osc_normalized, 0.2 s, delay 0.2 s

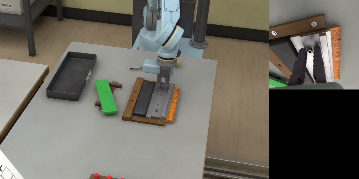R 526 111 33, 1 0 -100, 0 100 0, 14. Camera 1795 258 903, -80 -16 -57, -21 98 3

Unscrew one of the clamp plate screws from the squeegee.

[-0.001, -0.005, 0.001, -0.014, 0.001, -0.046, 0.77]
